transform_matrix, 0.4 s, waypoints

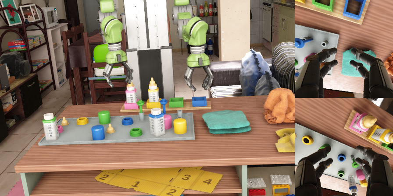R 484 -123 172, -2 2 -100, -39 92 3, 64, tips 19 -40 147, 18 40 147, -18 39 147, -18 -39 147. L 559 229 145, 0 0 -100, -14 99 0, 34, tips 18 25 146, 18 -25 146, -18 -25 146, -18 25 146. Base. Camera 2099 88 594, -95 -5 -30, -3 100 -8
right matrix: -0.920 -0.391 -0.022 0.484 -0.391 0.920 0.024 -0.123 0.011 0.030 -0.999 0.172; gripper: 0.064; thumb: 0.019 -0.040 0.147; index: 0.018 0.040 0.147; middle: -0.018 0.039 0.147; ring: -0.018 -0.039 0.147
left matrix: -0.990 -0.144 -0.003 0.559 -0.144 0.990 0.001 0.229 0.003 0.001 -1.000 0.145; gripper: 0.034; thumb: 0.018 0.025 0.146; index: 0.018 -0.025 0.146; middle: -0.018 -0.025 0.146; ring: -0.018 0.025 0.146
base: 0.000 0.000 0.000

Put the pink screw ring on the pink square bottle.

right matrix: -0.978 -0.207 -0.013 0.556 -0.207 0.978 0.009 -0.252 0.011 0.012 -1.000 0.155; thumb: 0.019 -0.041 0.147; middle: -0.018 0.040 0.147; ring: -0.018 -0.040 0.147
left matrix: -0.990 -0.144 -0.004 0.559 -0.144 0.990 0.001 0.229 0.004 0.002 -1.000 0.145; gripper: 0.035; thumb: 0.018 0.025 0.147; index: 0.018 -0.025 0.147; middle: -0.018 -0.024 0.146; ring: -0.018 0.024 0.146
